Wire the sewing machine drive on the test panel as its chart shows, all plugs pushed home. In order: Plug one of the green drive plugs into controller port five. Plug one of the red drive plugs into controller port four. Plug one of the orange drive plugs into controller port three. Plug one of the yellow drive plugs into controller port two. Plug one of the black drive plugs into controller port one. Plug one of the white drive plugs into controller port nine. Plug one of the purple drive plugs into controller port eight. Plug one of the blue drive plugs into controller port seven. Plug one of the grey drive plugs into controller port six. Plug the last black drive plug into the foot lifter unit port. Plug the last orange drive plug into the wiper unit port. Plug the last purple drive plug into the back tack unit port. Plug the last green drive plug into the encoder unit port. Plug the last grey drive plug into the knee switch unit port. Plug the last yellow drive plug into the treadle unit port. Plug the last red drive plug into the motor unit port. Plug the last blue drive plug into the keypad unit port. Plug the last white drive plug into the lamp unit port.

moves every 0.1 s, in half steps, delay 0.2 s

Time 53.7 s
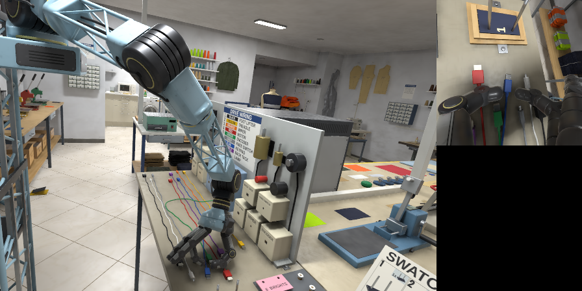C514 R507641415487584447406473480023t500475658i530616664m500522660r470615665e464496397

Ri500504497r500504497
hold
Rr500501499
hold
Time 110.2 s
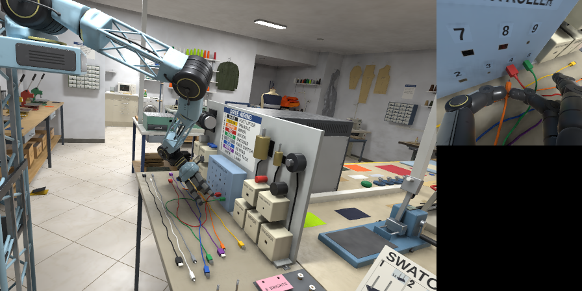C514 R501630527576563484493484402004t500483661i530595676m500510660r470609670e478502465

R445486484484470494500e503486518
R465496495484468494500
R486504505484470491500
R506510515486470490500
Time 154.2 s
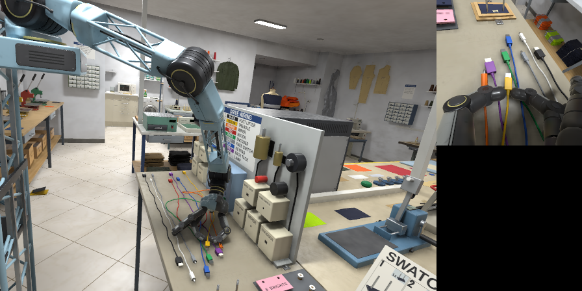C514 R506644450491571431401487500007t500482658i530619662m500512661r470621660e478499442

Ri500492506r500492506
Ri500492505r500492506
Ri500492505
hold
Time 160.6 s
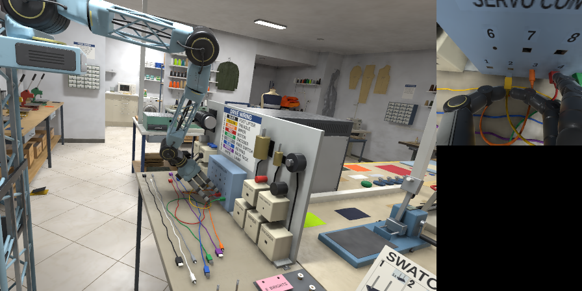C514 R495630544560572536546505411007t500481660i530595676m500511661r470606672e481474483

R505500504500506500500
R505502504500508500500
R507502503499510498500
R507502503499510498500
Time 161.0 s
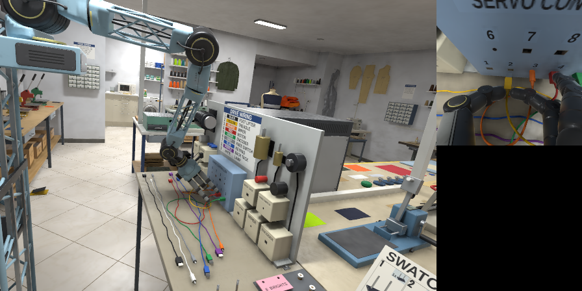C514 R495630544561572534544505410007t500481660i530595676m500511661r470606672e481474483

R506500505500508500500
R506500505500506500500
R508500504
R508500504
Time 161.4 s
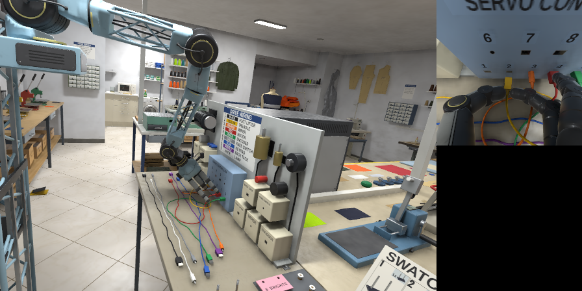C514 R497630545563572530538505408007t500481660i530595676m500511661r470606672e480475485

R508500504
hold
R504500502
hold
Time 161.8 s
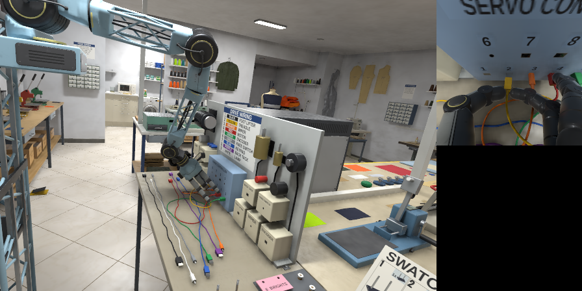C514 R498630546563572529537504407007t500481660i530595676m500511661r470606672e480475486

hold
R503500500499500498500
hold
R504500502496500498500
hold
R506500501496502498500
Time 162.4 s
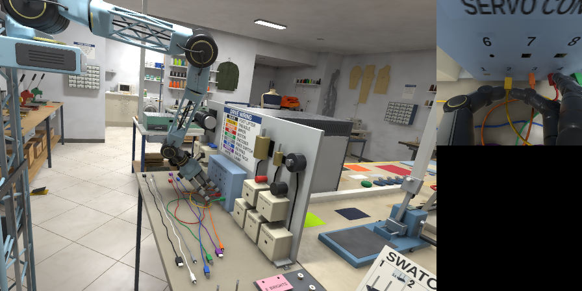C514 R498630546564572528537504407007t500481660i530595676m500511661r470606672e480475487

R506500501496502498500
R506498501496502498500
R506498501496500498500
R507500500496502498500
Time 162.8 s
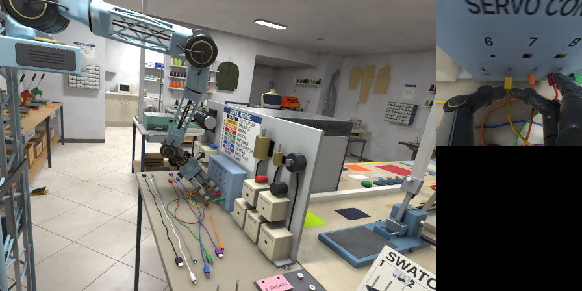C514 R498630546565572526536501407007t500481660i530595676m500511661r470606672e480475489

R507500500496502498500
R507500500496502498500
R507500500496500498500
R507500500495502496500
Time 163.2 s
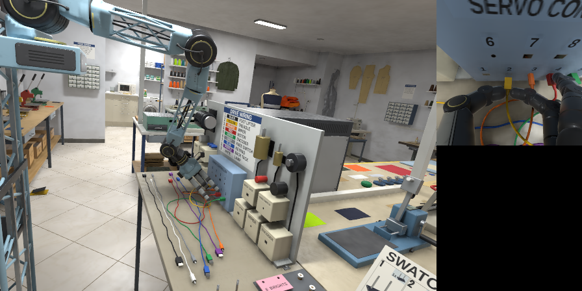C514 R498630546566572523535498406007t500482660i530595676m500511661r470606672e479475491

hold
R508500501496502498500
R508500501494502499500
hold
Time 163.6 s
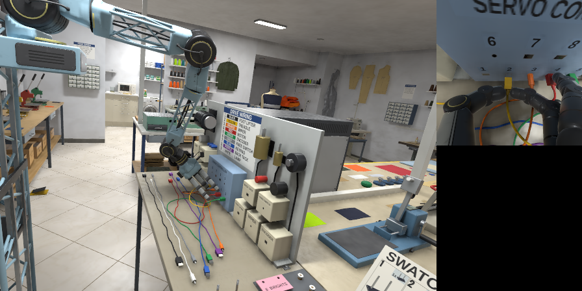C514 R498630546567571521534496406007t500482659i530595676m500511661r470606672e478475493

R508500501496502498500t500522486m500469477
R510500500495502496500
R508500501
R508500501496502498500
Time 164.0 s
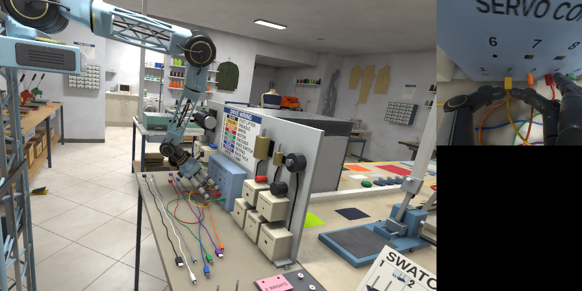C514 R498630546568571518533493406007t500482659i530595676m500512662r470606672e478475495

R506500498494502499500
R506500501e493494522
R506500501496502498500e494498519
R506500501496502498500
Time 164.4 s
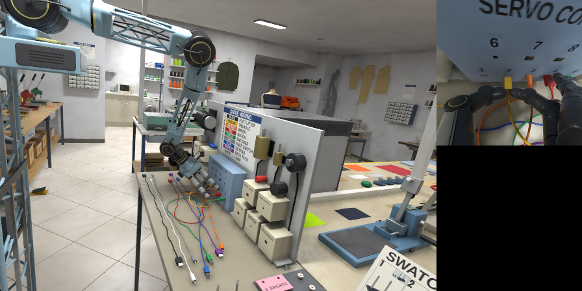C514 R499630546569571516532490406006t500483659i530595676m500512663r470606672e477475497

R506500501494502499500
R507500500496502498500
R507500500496502498500
R507500500496502498500
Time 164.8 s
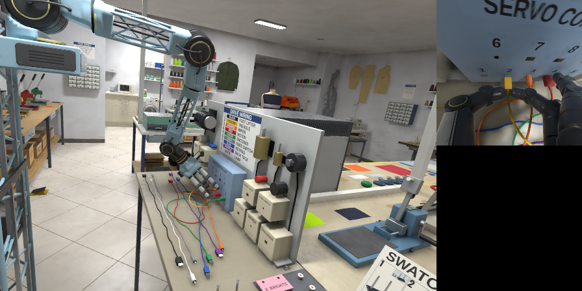C514 R499630546569571513531487406006t500483659i530595676m500512663r470606672e476474500

R507500500494502499500
R509500499496502498500
R509500499496502498500
R509500499496502498500
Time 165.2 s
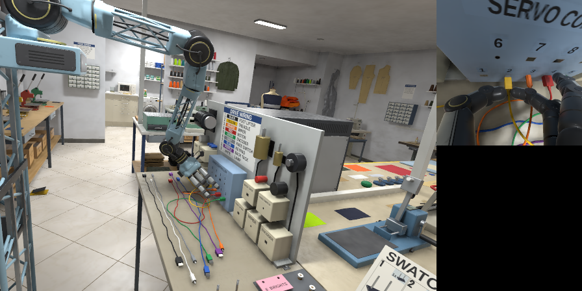C514 R499630546570571510530484406006t500483659i530595676m500513663r470605672e475474502

R510500500496502498500m500467474
R510500500496502498500
R510500500496502498500
R514500502496502498500
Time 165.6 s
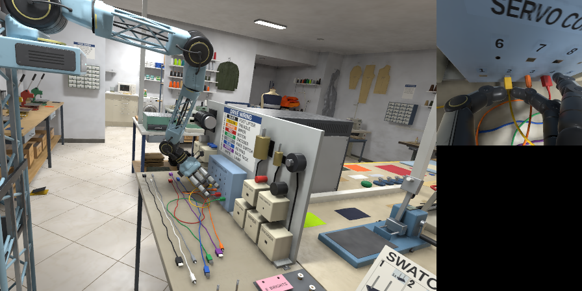C514 R499630546571570508529482406006t500483659i530595676m500513663r470605672e475474504

R518498505
R521498505
R523496506
R525498507
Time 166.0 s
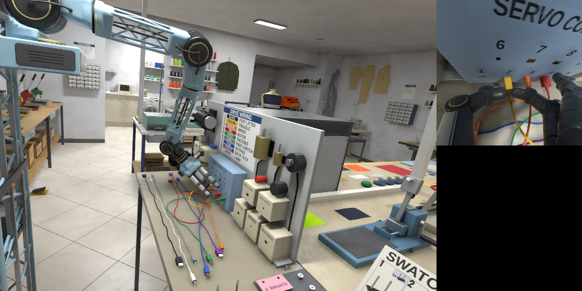C514 R499630546571570506528480406006t500484658i530595676m500513664r470605672e474474506

R526502506
R526504506
hold
R523504506
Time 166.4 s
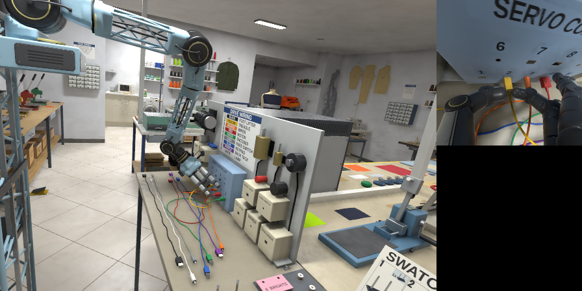C514 R500630546571570506528480406007t500484658i530595676m500514663r470605672e474474506

hold
R514502502
R510500500
R504500499
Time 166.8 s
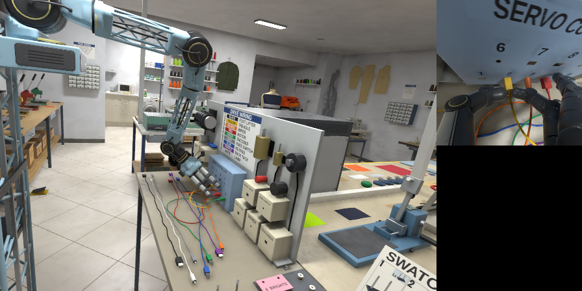C514 R500630546572570506528480406007t500484658i530595676m500514663r470605672e474475506

R500500497
R499500498
hold
hold
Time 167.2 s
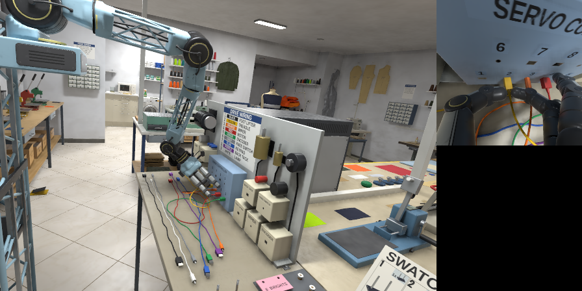C514 R500630546572569506528480406006t500484658i530595676m500513664r470605672e474475506

Rt500510494m500481488r500501499
Rt500500499m500499500r500501500
Rt500499500m500501500
Rt500499500r500502499
Rt500498500m500502500
Ri500502499m500502500
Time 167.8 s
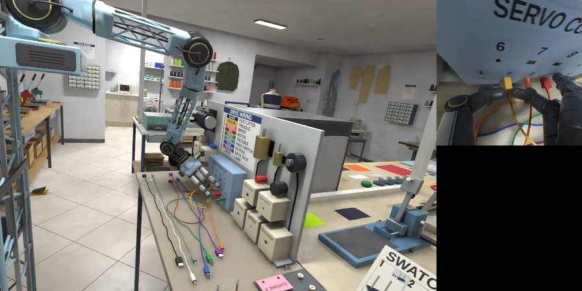C514 R500630546572569506528480406007t500483658i530595676m500513664r470605672e474475506

Rt500495500i500504498m500505499r500502499
Rt500492500i500516492m500508498r500510493
Rt500490500i500520489m500510497r500513490
Rt500491501i500516490m500509498r500509493
Rt500495500i500514490m500505499r500505496
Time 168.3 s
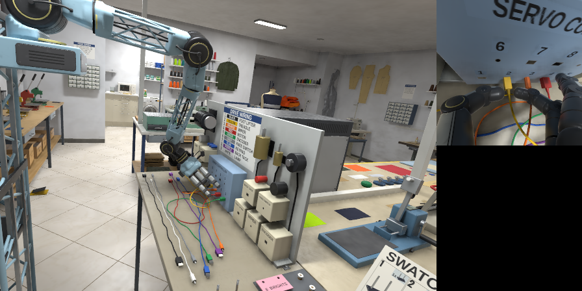C514 R500630546572569506528480406019t500478658i530604672m500519662r470611669e474475506

Rt500498500i500511492m500502499r500505496
Rt500500499
Rt500501500i500504496
Rr500505496
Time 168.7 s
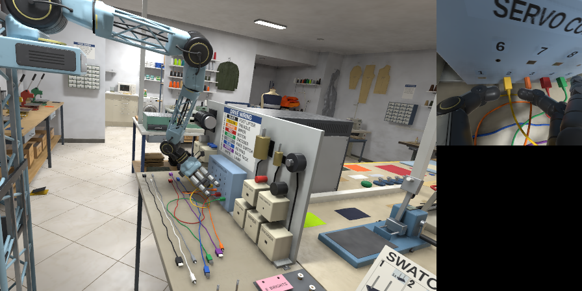C514 R500630546572569506528480406031t500471658i530622659m500526660r470615665e474475506

R502500499i500501499r500505496
Rr500505496
Rr500505495
R494492499
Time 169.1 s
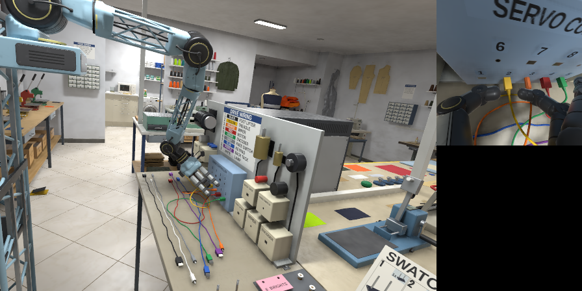C514 R500630546572569506528480406030t500472658i530624657m500526660r470620661e474475506

R487480499r500504496
R476466504
R464458515r500505496
R449450528500498500500r500505496
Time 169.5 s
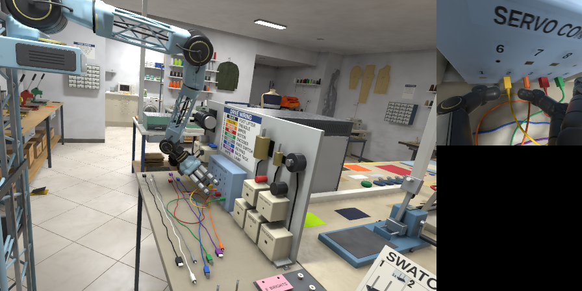C514 R499628546572569506528480406030t500472658i530625657m500526660r470620661e474473506

R434446541500496500500
R422452542500488500500r500501499
R417466538500476500500r500501499
R416482529500466500500
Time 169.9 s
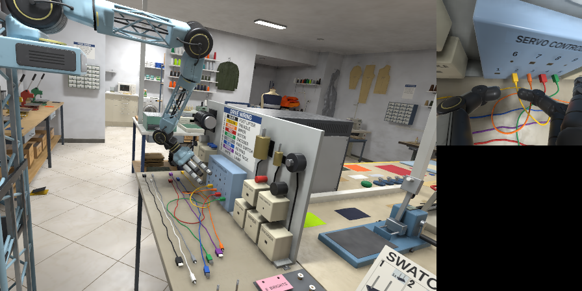C514 R487617552571570508530480407030t500472658i530625657m500526660r470624658e473466510

R423492526501462502500
R428498526501460502500
R433504527501460502500
R432506528501460502500
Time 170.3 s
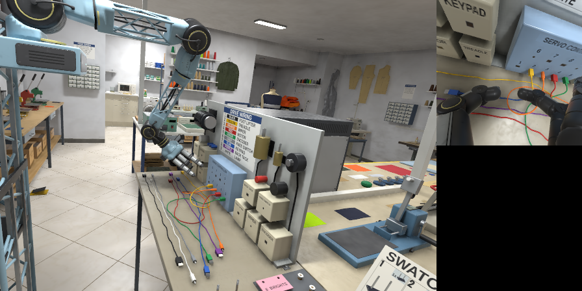C514 R471614559567570524551480416030t500472658i530625657m500526660r470623658e470462516

R436508527501462502500
R438508526500462500500
R439508528500460500500
R439508528501460502500
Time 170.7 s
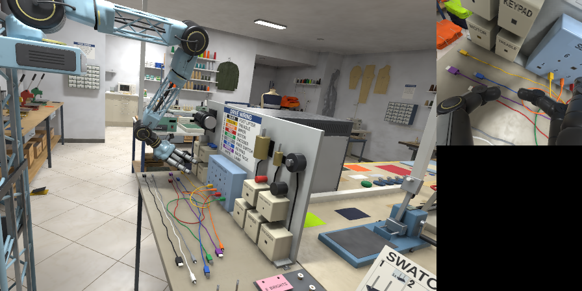C514 R458615565558570541572481433030t500472658i530625657m500526660r470623658e467463520

R439508528502460503500
R439508528501460502500
R441506527501462502500
R437508529501462502500
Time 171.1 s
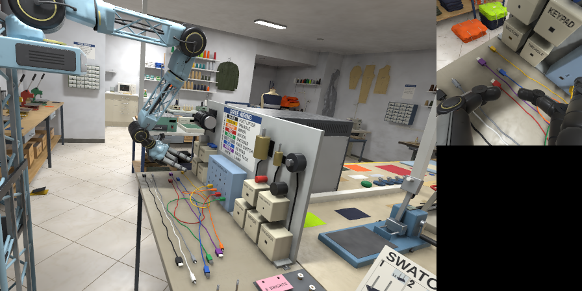C514 R445617571544570556587481455030t500472658i530624657m500526660r470623658e465464525

R439508528500460503500
R439512528500460503500
R438514531501460502500
R435526533501462502500
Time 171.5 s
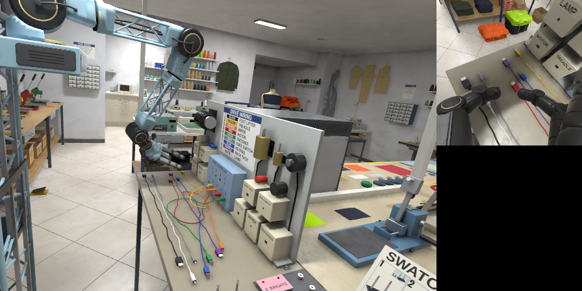C514 R432618577527571565596481481030t500472658i530624657m500526660r470623658e462464529

R432538532500460503500e474526533
R434548531498464501500
R442550528498468501500
R453546520500476503500
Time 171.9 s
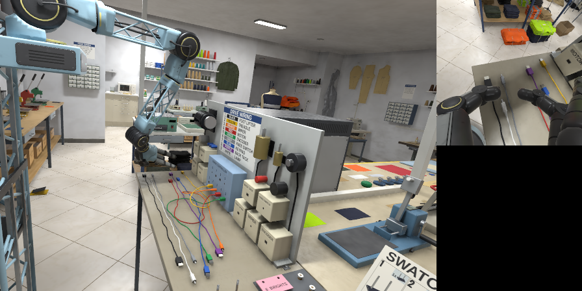C514 R418624583508571570598482507030t500472658i530624657m500526660r470623658e457468535

R469532514501484502500
R483518507500492500500
R491506504500496500500
hold
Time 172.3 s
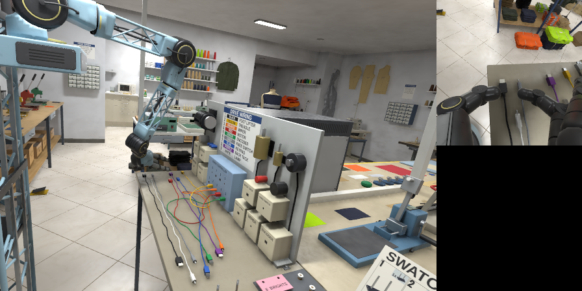C514 R409633587497571571596483522030t500472658i530624657m500526660r470623658e453475539

R500500500
hold
R500502500
R500514503
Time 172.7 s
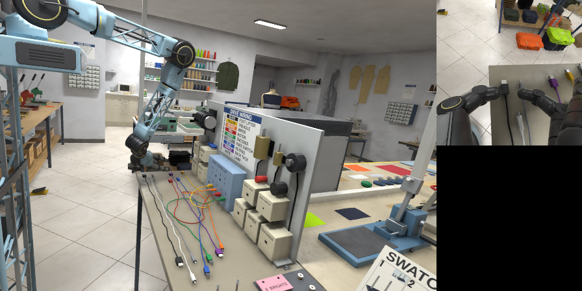C514 R409633588496571570596483523030t500472658i530624657m500526660r470623658e453476540

R501528504
R499540506
R501542504
R500536503
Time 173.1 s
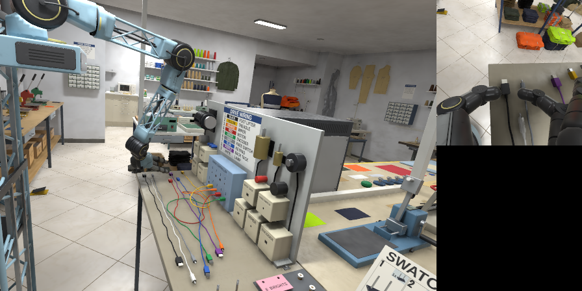C514 R409637588496571570596483523030t500472658i530624657m500526660r470623658e452479540

R501526502
R500514500
hold
hold
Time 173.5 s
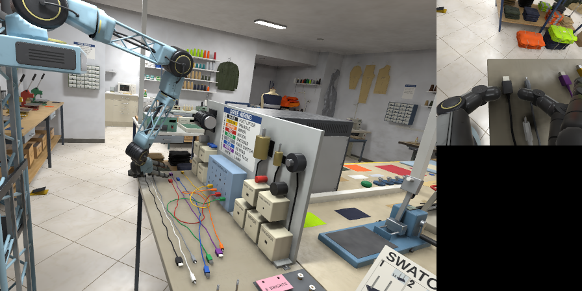C514 R408644589496571570596483523030t500473658i530624657m500526660r470623658e451486539

R500502500t500503500m500497500
Rt500504500m500495500
R499502498
R500502500t500503500m500495500
Rt500503501m500495500
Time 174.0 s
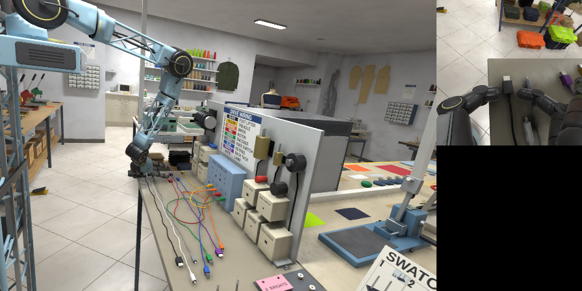C514 R408644589496571570596483523026t500474657i530624657m500524660r470623658e451486539

Rm500495500
Rt500503501m500495500
Rt500500501m500499500
Rt500505497i500497503m500490494r500499500
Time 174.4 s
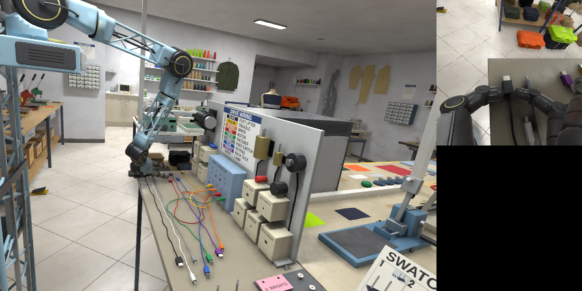C514 R408644589496571570596483523017t500478658i530624657m500518660r470623658e451487539

Rt500511493i500493506m500480487r500496503
R501494502t500517489m500472481r500493506
R502486499i500492506m500474484r500493505
R500474500i500492506m500475486r500494504e500476507
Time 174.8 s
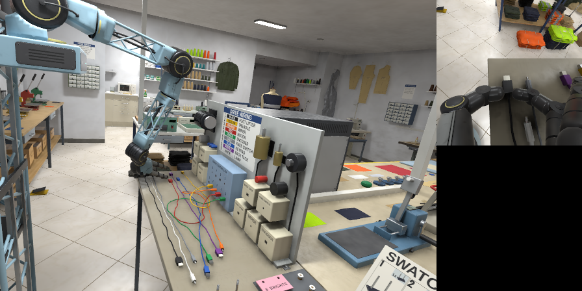C514 R408644589496571570596483523014t500478658i530621661m500516658r470617663e451486539

R500464500t500515491i500492506m500480490r500493505e501464509
R498460501t500511493i500492505m500486493r500492505
R498462501t500510494i500492505m500488495r500492505
R499472498i500492505r500496502
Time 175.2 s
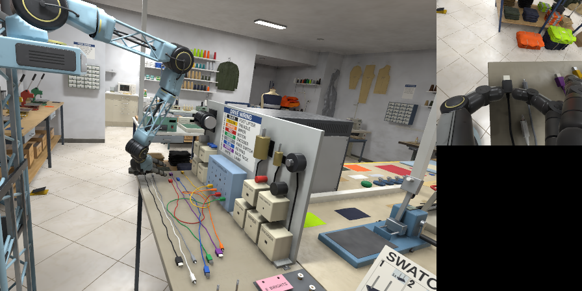C514 R408638589496571570596483523013t500478659i530612667m500515659r470610669e451482540

R500480500i500492505r500496502
R502490499t500509495i500492504r500496502
Ri500495502m500487493r500496502
hold
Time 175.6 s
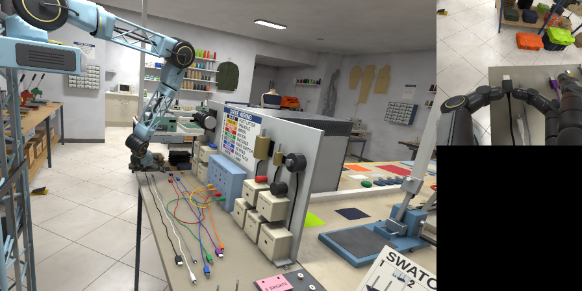C514 R408633589496571570596483523013t500479658i530602673m500515660r470603673e452476540

R500500500i500496501r500497501
hold
Rr500497501
Ri500499501r500496501
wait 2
R503496498500506500500
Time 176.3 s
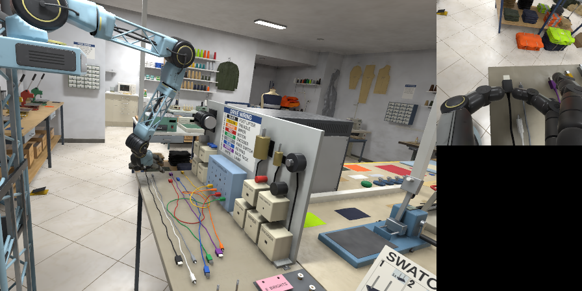C514 R408633589496571570596483523013t500479658i530595676m500515660r470595676e452476540

R508492497500512500500
R513484498500522500500
R519478496499528498500
R523476494499534498500t500510494m500486492
R525474495499538498500t500511493m500483490e496490505
